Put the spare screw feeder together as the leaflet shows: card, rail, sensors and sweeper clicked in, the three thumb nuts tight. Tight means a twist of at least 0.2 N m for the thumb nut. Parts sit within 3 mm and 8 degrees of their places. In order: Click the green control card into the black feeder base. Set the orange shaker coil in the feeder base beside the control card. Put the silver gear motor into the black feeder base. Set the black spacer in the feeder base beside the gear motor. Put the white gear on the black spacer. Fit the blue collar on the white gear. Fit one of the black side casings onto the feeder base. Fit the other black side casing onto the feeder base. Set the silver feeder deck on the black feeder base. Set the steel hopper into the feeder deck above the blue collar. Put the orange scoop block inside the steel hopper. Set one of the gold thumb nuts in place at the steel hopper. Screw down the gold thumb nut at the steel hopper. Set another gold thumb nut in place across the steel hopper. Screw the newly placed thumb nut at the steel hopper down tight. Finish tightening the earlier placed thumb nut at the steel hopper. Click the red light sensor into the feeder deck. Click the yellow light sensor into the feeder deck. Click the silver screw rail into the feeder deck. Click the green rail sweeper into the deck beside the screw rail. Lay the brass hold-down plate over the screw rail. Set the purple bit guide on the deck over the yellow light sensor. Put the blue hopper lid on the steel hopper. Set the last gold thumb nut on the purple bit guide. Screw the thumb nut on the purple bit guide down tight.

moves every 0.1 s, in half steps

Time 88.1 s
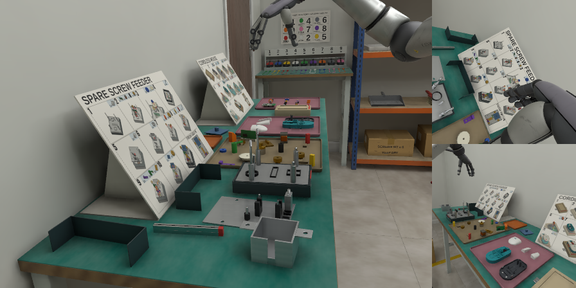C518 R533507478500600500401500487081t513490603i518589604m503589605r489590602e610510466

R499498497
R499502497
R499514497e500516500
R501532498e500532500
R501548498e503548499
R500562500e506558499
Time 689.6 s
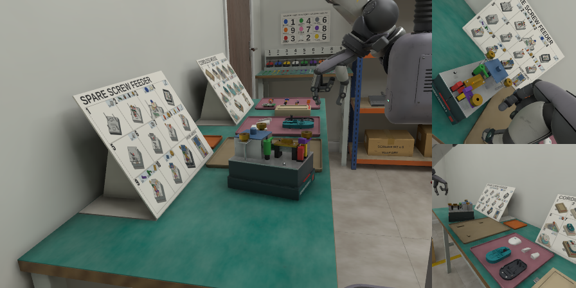C518 R560539454500600500405500532020t513517605i513561605m505536562r492534555e582473519

done
